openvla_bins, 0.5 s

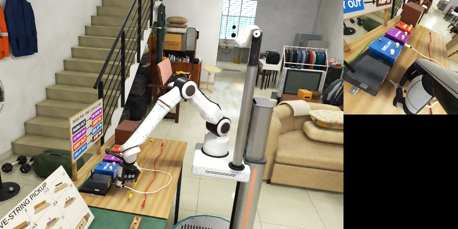R -284 399 1475, -31 95 10, 14 -6 99, 0, tips 28 51 154, 26 80 157, 9 65 88, -15 61 78, -32 60 71. Base. Camera 910, 6 -94 -33

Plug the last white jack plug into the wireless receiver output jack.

125 127 130 129 109 123 0 127 130 128 129 126 127 128 127 129 128 128 128 128 128 128 128 128 128
